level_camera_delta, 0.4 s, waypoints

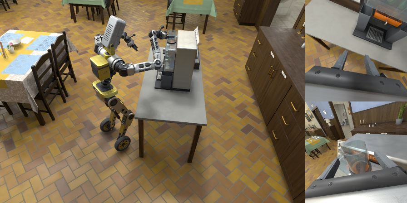R 192 938 1942, 80 26 54, 56 0 -83, 104. L -144 1200 2117, 64 77 3, 6 -1 -100, 50. Base. Camera 1487, 2 69 73, 100 -3 0

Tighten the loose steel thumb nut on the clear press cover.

R453476468500500500500 L500500500 B500500500
